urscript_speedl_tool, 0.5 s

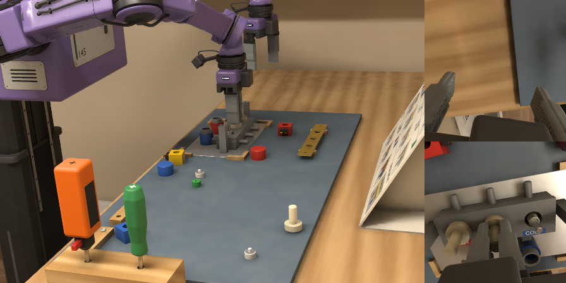R 20 489 1531, 0 100 0, -32 0 -95, 13. L 108 421 1796, 0 100 0, -62 0 -78, 94. Base. Camera 558, -2 34 94, 100 7 0

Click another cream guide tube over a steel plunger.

speedl(in_tool([-0.001, -0.001, -0.006, 0.00, 0.00, 0.00]), a=5) # right
rq_move(255) # right
speedl(in_tool([0.000, 0.000, 0.000, 0.00, 0.00, 0.00]), a=5) # left
rq_move(0) # left
set_base([0.000, 0.000, 0.000])
